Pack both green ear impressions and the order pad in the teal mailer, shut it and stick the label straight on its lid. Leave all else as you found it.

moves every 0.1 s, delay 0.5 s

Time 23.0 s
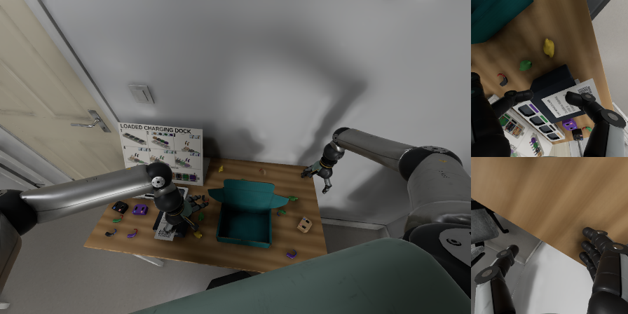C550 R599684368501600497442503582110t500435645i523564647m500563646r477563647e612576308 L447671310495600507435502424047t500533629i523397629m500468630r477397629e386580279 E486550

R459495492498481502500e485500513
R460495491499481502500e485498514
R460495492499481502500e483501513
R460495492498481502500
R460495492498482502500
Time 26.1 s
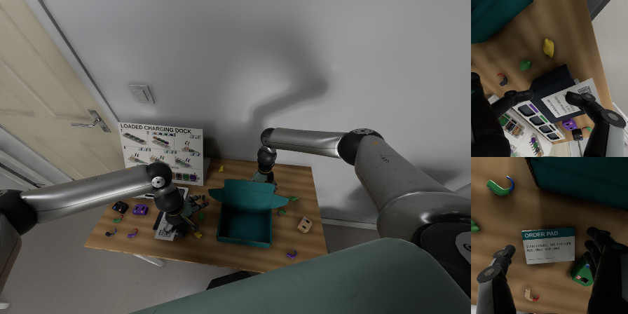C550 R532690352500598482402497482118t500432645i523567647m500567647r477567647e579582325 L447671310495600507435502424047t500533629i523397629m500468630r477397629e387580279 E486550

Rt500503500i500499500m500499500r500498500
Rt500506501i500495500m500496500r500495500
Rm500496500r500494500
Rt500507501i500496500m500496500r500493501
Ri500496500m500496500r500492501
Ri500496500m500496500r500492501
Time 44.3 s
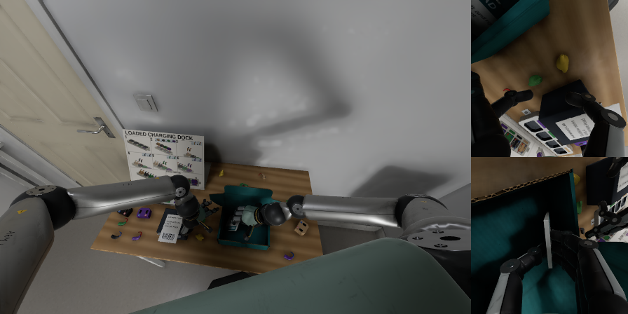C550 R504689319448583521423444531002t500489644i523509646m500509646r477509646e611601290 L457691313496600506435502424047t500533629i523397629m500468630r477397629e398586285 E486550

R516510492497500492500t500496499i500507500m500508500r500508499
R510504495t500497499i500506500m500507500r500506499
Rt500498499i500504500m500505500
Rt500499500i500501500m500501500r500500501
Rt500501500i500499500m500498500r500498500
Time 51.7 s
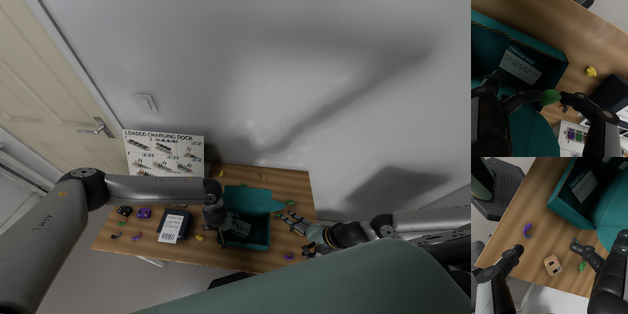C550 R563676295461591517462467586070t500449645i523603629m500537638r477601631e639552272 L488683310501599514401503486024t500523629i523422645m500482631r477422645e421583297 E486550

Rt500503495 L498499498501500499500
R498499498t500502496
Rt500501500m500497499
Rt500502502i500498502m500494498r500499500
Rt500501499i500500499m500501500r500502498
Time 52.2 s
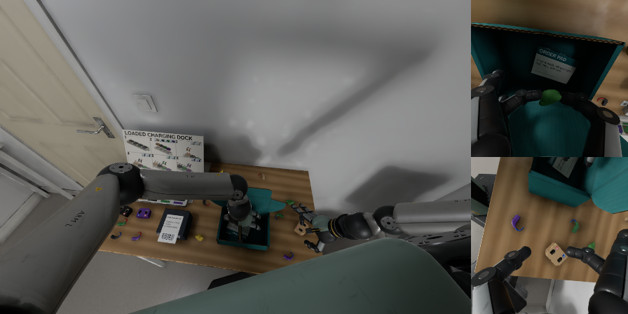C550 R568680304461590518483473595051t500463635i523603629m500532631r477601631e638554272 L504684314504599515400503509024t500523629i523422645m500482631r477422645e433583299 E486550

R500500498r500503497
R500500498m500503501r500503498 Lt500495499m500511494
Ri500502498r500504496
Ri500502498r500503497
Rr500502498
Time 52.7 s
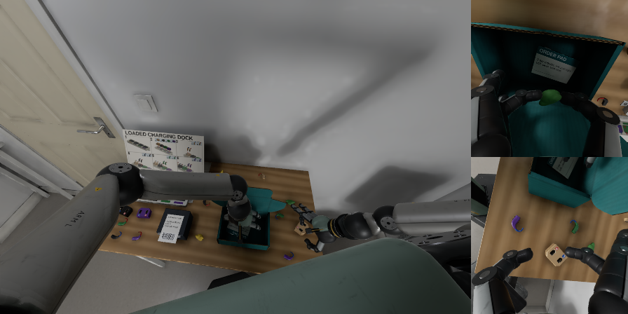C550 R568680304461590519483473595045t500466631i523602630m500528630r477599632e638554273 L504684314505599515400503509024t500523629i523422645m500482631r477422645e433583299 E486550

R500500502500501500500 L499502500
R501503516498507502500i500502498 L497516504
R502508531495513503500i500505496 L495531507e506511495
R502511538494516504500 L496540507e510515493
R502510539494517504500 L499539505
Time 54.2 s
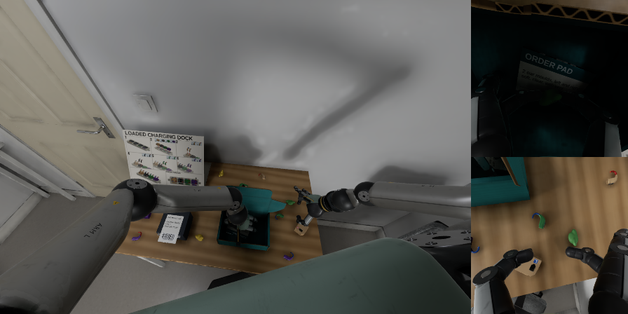C550 R570687330461589521522486597047t500467629i523600631m500531631r477603629e635567278 L503706318505599515400503509025t500524629i523421644m500481632r477422645e438593294 E486550

Lt500505500i500485491r500484490
Lt500502500i500483488m500496500r500488492
Li500491493r500491493
R499500502500501500500 Lt500499500r500493494
R501504516498507501500 Li500499499
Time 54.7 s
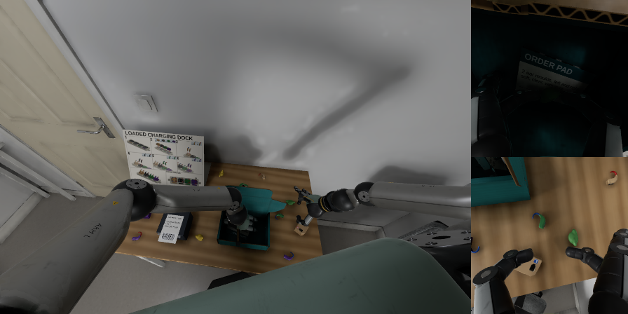C550 R570687330461589521521486597047t500467629i523601631m500531631r477603629e635567278 L503706318505599515400504509035t500529629i523417642m500476631r477417642e438593294 E486550

R502508531495513503500e491517512 Li500499499
R502510538494516504500e488520516 Lr500498499
R502509536495516503500 Li500498498
R501505521497510502500
R500500506
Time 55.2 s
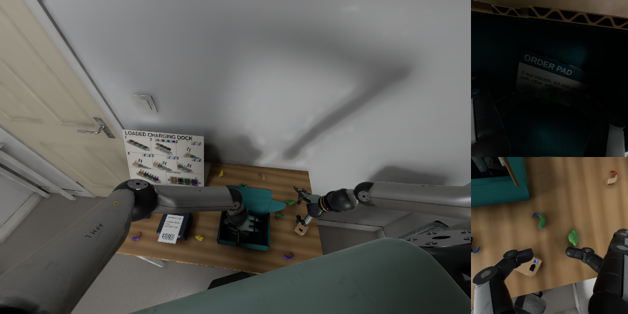C550 R570688331461589522523487596047t500467629i523601631m500531631r477603629e634569278 L503706318504599516400503509043t500532629i523399630m500471631r477400631e438593295 E486550

hold
R500499498 Li500497497
hold
hold
hold
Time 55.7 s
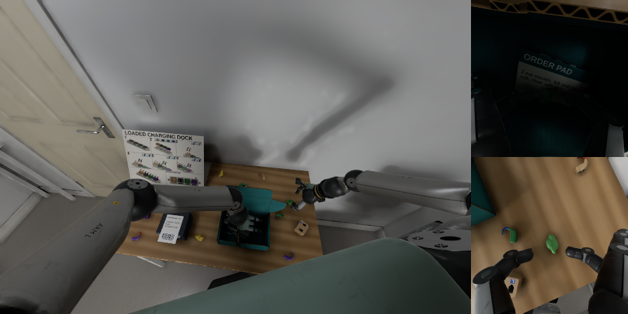C550 R572692347461589523545497589047t500467629i523601631m500531631r477603629e630575283 L503706317504599516400503509043t500531629i523399631m500471631r477397629e438593294 E486550

R498499499
hold
R499498499
hold
hold
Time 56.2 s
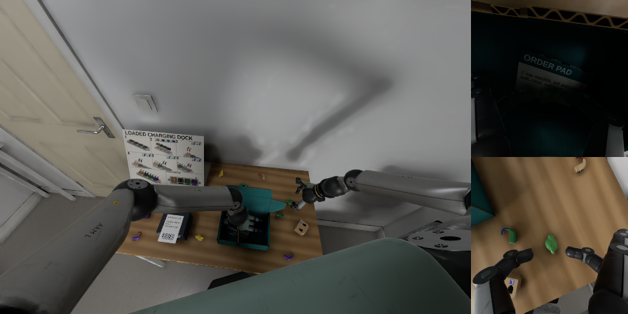C550 R572692347461589524545496589047t500467629i523601631m500531631r477603629e630576283 L503706318504599516400503509043t500531629i523399631m500471631r477397629e438593294 E486550

R498511501500506500500t500499501i500502498 L499481498
R496523503500512500500t500502500i500501499m500496499r500499501 L499462497
R495528503500514500500t500500499i500502498m500499500r500500501 L498454496e489476512
R496526503500513499500t500501500m500498500 L496456494
R497524502500508499500t500503499i500501499m500495499r500497503 L490461487
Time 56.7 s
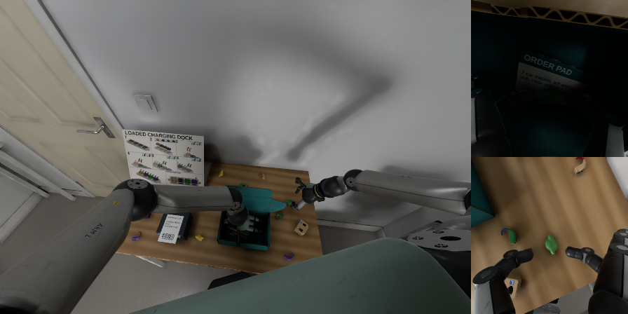C550 R572692347461589524545496589047t500467629i523601631m500531631r477603629e630576284 L503706318504599516400503509043t500531629i523399631m500471631r477397629e438593294 E486550

R498520500t500501500i500503497m500500501r500499500 L485468482
R499510498501501500500t500503499i500502498m500498499 L488482486
R500505497t500499500i500504496m500503501r500501500
Rt500499500i500503498m500502500r500501499
Rt500499501 L500500500
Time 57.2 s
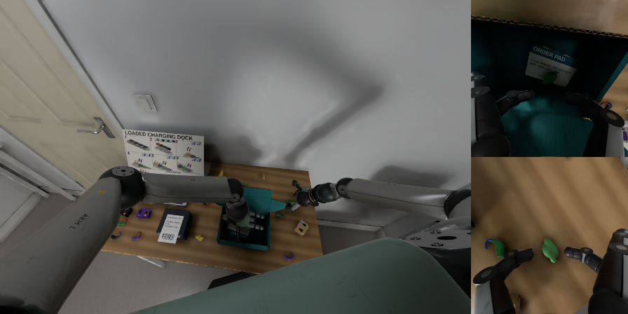C550 R570704349466589530562497578045t500467629i523600632m500529630r477602630e624586284 L502686315505599516400503509043t500531629i523399631m500471631r477397629e430582299 E486550

Rt500502502i500503497m500498500r500498502
Rt500505502m500494500 L499499499
Rt500509502m500491500
Rt500511501i500501499m500489500
Rt500510501m500489500
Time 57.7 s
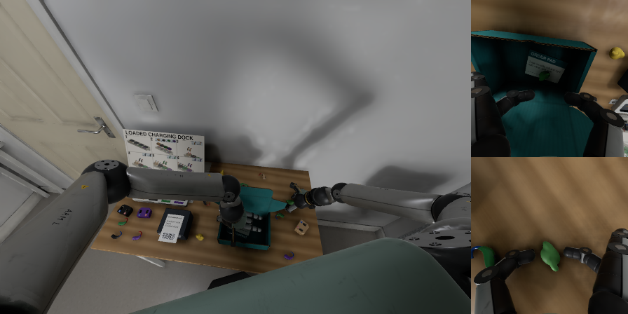C550 R570708350467589532563495577042t500469627i523600632m500529630r477605627e624588285 L499680312504599516400503509043t500531629i523399631m500471631r477397629e428581300 E486550

Rt500508501m500490500
Rt500503501m500495500
Rt500496500i500499501m500498498r500496503
Rt500497499i500496504m500495496r500494505
Rt500500498i500494505m500493495r500494505
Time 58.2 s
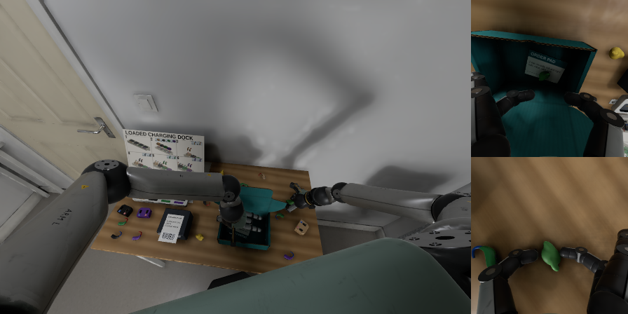C550 R570708350467589531563496578025t500477628i523602629m500520631r477606626e624588285 L498680312504599516400503509043t500531629i523399631m500471631r477397629e428581300 E486550

R500502497i500494505m500494497
R500497496t500505499i500494505m500492498r500494505
R500489497i500494505
R500474498i500493505r500494505
R500464499t500504500m500494498r500494505
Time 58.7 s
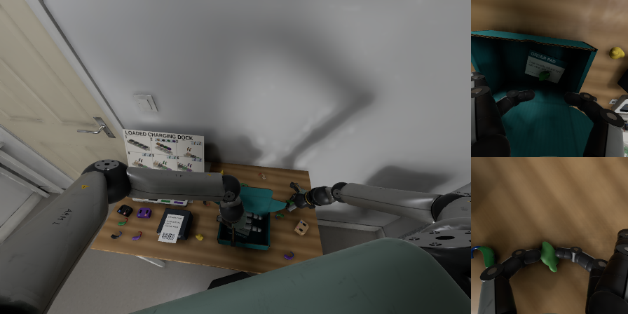C550 R570708350467589532563495577020t500477627i523601631m500515630r477605627e624588285 L498680312504599516400503509043t500531629i523399631m500471631r477397629e427581300 E486550

R499473499t500504500m500495499r500494505
Rt500500502i500513490m500504503r500505496
Rt500502502r500507495
Rt500500501
Rt500502500i500503498m500499500r500501500
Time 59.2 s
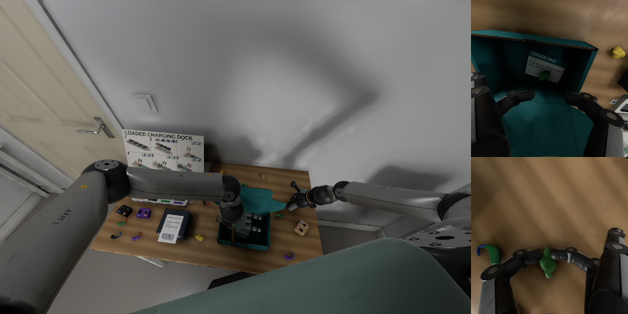C550 R570701349467589532563496577009t500481627i523591639m500507628r477599632e627582283 L498680311504599516400503509043t500531629i523399631m500471631r477397629e427580299 E486550

Rt500502500i500501498m500501500r500500499
Rm500501500 Lt500501502i500498498m500499502r500501501
Rt500504499i500500499m500498499r500499500 Lt500508509i500504503m500490509r500507506
Rt500505498i500498502m500494497r500498502 Lt500525516i500514510m500474515r500517512
Ri500496503r500496504 Lt500534515i500522513m500463513r500524515
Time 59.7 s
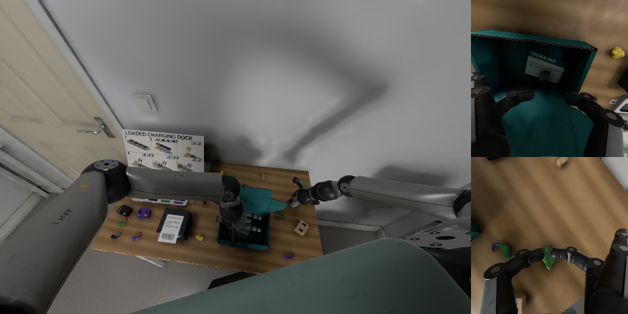C550 R570696349467589531563496577009t500483629i523602630m500510630r477603629e628580283 L498680311504599516400503509043t500531629i523399631m500471631r477397629e427580299 E486550

Rt500503499i500495504r500495504 Lt500531508i500518509m500468506r500521511
Rt500503499i500494504r500494504 Lr500513506
Ri500494504r500495504 Lt500513499m500493500
Rr500496503 Lt500507498i500500499m500498500
Ri500495503r500495503
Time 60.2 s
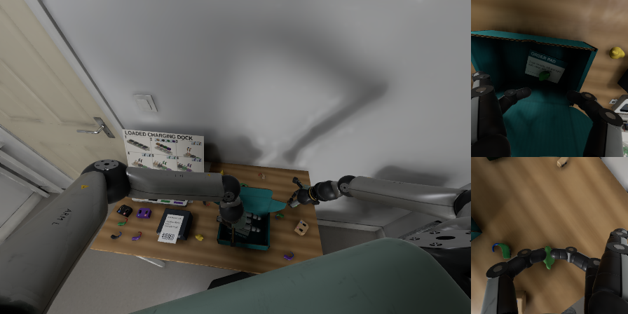C550 R570696349467589531563496577001t500488628i523597634m500506628r477597634e628580283 L498680311504599516400503509076t500546642i523411640m500452644r477408638e427580299 E486550

R500499498499500499500t500501500i500497502m500501500r500497501 L496498499499497498500t500498499i500504500m500504500r500504501
R501501497497499496500t500493502i500504497m500510502r500505497 L489495498496491495500t500494500i500507500m500507500r500508501
R500502497496498494500t500483501i500511492m500520503r500514490 L483493498494487492500t500491500i500509500m500509500r500510500
R500502496495498494500t500479503i500514489m500522503r500515489 L481492498494486491500t500490500i500510500m500510500r500511500
R501501496495498494500i500511491m500516501r500508493 L481492498493485491500t500491500i500510500m500510500r500510500
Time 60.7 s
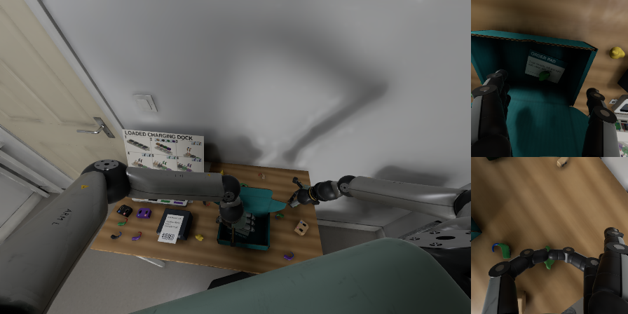C550 R570696349467589531563496577000t500490627i523589640m500505628r477590640e628580283 L498680311504599516400503509126t500574646i523426646m500426647r477425646e427580299 E486550

R502502496495498493500r500504496 L482493498493485491500t500493500i500511500m500510500r500510500
R502502496495498493500r500503497 L484493498494485491500t500494500i500511500m500511500r500511500
R502503495495499494500 L484492498494486491500t500494500i500511500m500511500r500511500
R502502496495499494500t500499500r500504496 L483491499493486491500t500493499i500511500m500511500r500511500
R501502496495498494500t500500499r500504496 L483490500493485491500t500492499i500511500m500511500r500511500
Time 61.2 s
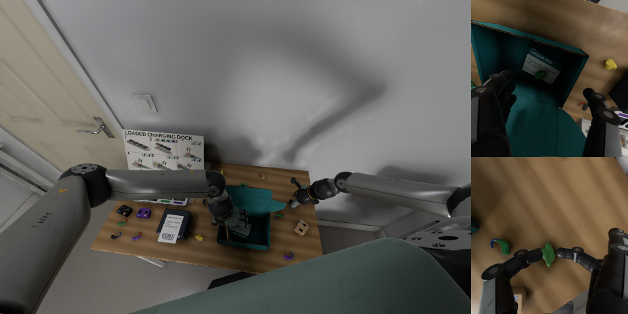C550 R571698348473593525561497579032t500475629i523598633m500524631r477600632e626582286 L492677310513599509402514488108t500564645i523438647m500438647r477438647e411581295 E486550

R501505497496498495500 L484489500493485491500t500492499i500511500m500511500r500511500
R500511497498499497500r500504496 L484489501493485491500t500491500i500512500m500511500r500511500e476497483
R499514498 L485489501494486491500t500490500i500512500m500511500r500511500
R500512499 L485489502494486491500t500490500i500505500m500505500r500505500
R499509499 L485489501493485491500t500490500i500505500m500506500r500505500
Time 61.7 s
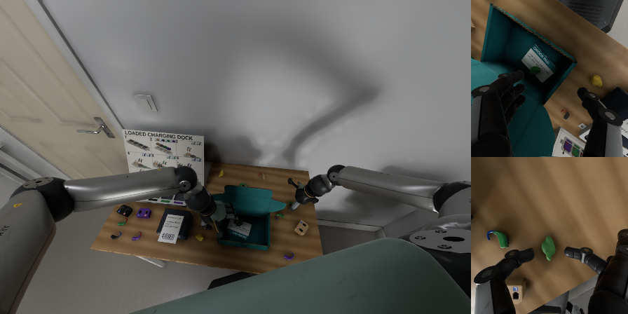C550 R572699346484598515558497581044t500468630i523602629m500530631r477599632e623585290 L483673310528596502412526460083t500555645i523454647m500454647r477454647e394582285 E486550

R500508499 L484489501493485491500t500490500r500504500
R499507499 L487491500495488493500t500489500i500503500
L493495500498494496500t500495499i500504499m500504499r500504499
Rr500505495 L498499499t500499500i500501500m500501500r500501500
Rr500506495 Lt500498500
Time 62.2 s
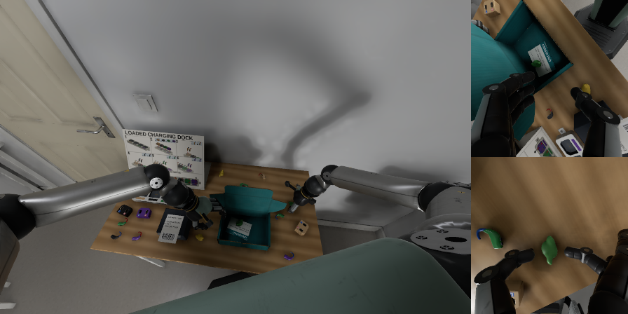C550 R573706346487598512557497582044t500468629i523602629m500530631r477599632e620589291 L476667311543590501432532434057t500542645i523468647m500468647r477468647e382581274 E486550

Lt500496500i500501500m500501500r500502500
R500500499t500499501r500506494 Lt500489498i500505499m500505499r500506499
Rr500499500 Lt500498500i500499500m500499500r500500499
Rr500498502 L500499498i500498500m500498500r500498500
hold
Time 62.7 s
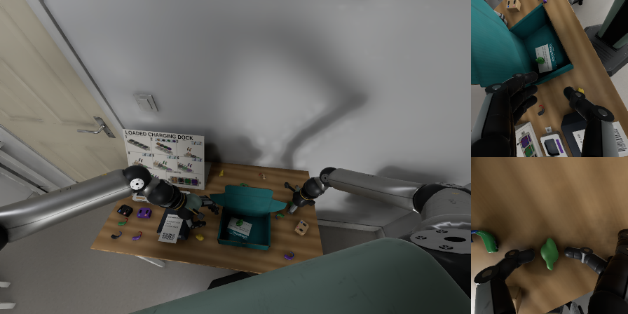C550 R573708346488598513557497582043t500469628i523602629m500530631r477601631e619590291 L472664312550587502445533423043t500533645i523472646m500473647r477472647e378581269 E486550

Li500499500
Rr500499501
hold
L499499499499499500500
Rt500498502 L494495500497495497500
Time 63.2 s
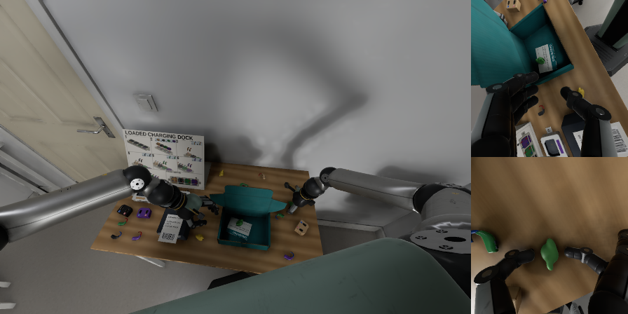C550 R573708346487598512557497582043t500469628i523602629m500530630r477604628e619590291 L472664312550587502445533423038t500529645i523472646m500473647r477473646e378581269 E486550

R500501499 L489491501495490493500
L490493499497491494500
L495497499499496498500
L500500499
Rt500501501m500499500
Rt500505501m500495500
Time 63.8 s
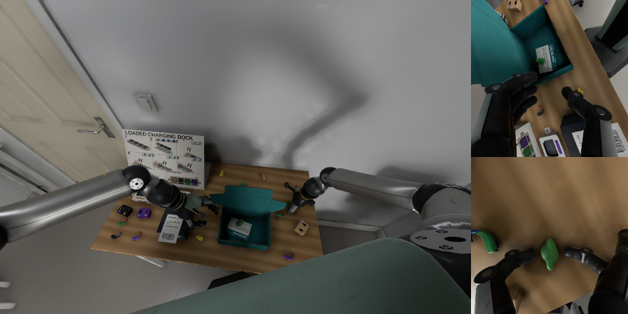C550 R573708346487598512557497582043t500469628i523602629m500530630r477603629e619590291 L470662312552585502450533420040t500530645i523472646m500472647r477472647e375581266 E486550

Rt500509500m500492500
Rt500511500m500489500
Rt500510500m500489500
Rt500507500m500488500
Rt500506501m500496501
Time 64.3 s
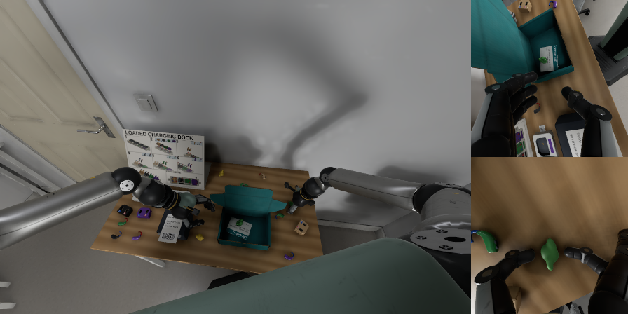C550 R573708346487598512557498582043t500469628i523602629m500529630r477603629e619590291 L469661312555583503456532416040t500530645i523472646m500472647r477472647e374581264 E486550

Rt500495500i500500501m500499499r500499501
Rt500497499i500497503m500496497r500496504
Ri500494505r500494505
Rt500502499i500494505m500493498r500494505 L499498499
R500497498i500494505m500495499r500494505 L494495499498495496500
